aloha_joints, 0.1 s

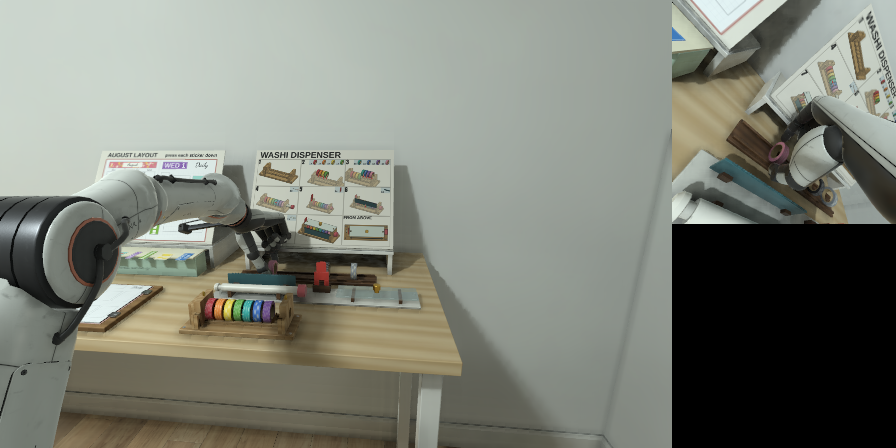R joints -8 24 75 -40 39 8, 838 45 823, 24 -26 -93, 97 7 24, 30, tips 21 31 177, 22 102 179, 9 62 105, -14 57 94, -30 55 84. Torso joints 171. Base. Camera -17 -298 1169, 95 18 -25, 18 -98 -1
[-0.139, 0.418, 1.312, -0.693, 0.675, 0.145, 0.22, 0.021, 0.031, 0.177, 0.022, 0.102, 0.179, 0.009, 0.062, 0.105, -0.014, 0.057, 0.094, -0.030, 0.055, 0.084, 0.171, 0.000, 0.000, 0.000]

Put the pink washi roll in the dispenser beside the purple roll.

[-0.139, 0.417, 1.315, -0.694, 0.674, 0.147, 0.18, 0.021, 0.035, 0.177, 0.021, 0.096, 0.179, 0.009, 0.062, 0.105, -0.014, 0.057, 0.094, -0.030, 0.055, 0.084, 0.171, 0.000, 0.000, 0.000]
